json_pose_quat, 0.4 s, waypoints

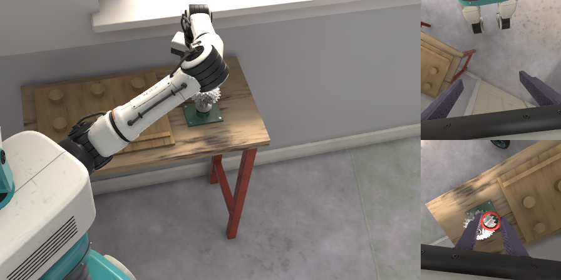R 107 -694 189, 1 1 -100, 96 29 1, 43. L 371 -37 394, 0 0 -100, 0 100 0, 128. Camera -546 211 1403, 32 -51 -80, -79 -61 7
{"right": {"position": [0.107, -0.694, 0.189], "rotation": [0.000, 0.594, 0.804, 0.007], "gripper": 0.043}, "left": {"position": [0.371, -0.037, 0.394], "rotation": [0.001, 0.000, 1.000, -0.001], "gripper": 0.128}}

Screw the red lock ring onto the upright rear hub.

{"right": {"position": [0.097, -0.749, 0.170], "rotation": [0.002, 0.591, 0.807, 0.001], "gripper": 0.031}, "left": {"position": [0.371, -0.038, 0.394], "rotation": [0.000, 0.000, 1.000, 0.000]}}
